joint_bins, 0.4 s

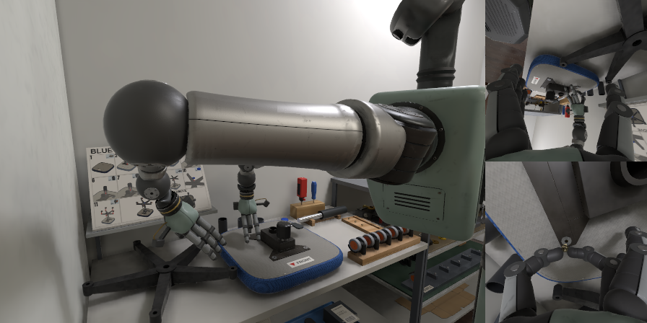R joints 88 -5 -127 38 -64 27 -7, 667 -62 89, -1 0 -100, -84 54 1, 5, tips 0 -13 129, 23 91 137, 0 9 131, -23 91 138. L joints 110 67 -122 102 -51 29 -42, 523 291 223, 7 -54 -84, 99 13 0, 126, tips 0 76 145, 23 -74 147, 0 -74 147, -23 -74 147. Torso joints 628. Base. Camera -57 690 568, 69 -70 -17, -71 -70 -2

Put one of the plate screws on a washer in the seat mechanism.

128 130 130 131 128 126 129 0 128 128 128 128 128 128 128 127 127 128 128 128 128 128 128 128 128 128 128 255 128 128 128 128 128 128 128 128 128 128 128 128 128 128 128 128
